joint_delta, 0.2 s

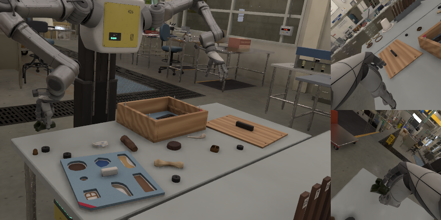R joints 45 84 -81 117 99 -84 -141, 334 -483 72, -2 0 -100, -100 1 2, 34, tips 14 23 134, 26 74 135, 6 73 135, -11 46 60. L joints 70 120 -104 126 -119 20 -137, 378 482 214, 0 0 -100, -100 0 0, 104, tips 9 10 133, 25 -112 135, 6 -113 135, -11 -113 131. Torso joints 795. Base. Camera 1464 -913 529, -69 66 -30, 66 74 10

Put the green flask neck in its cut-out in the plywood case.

R541502520552540467559485t501520495i499489497m500492497r500500500 L500499499500499500501500 B500500500
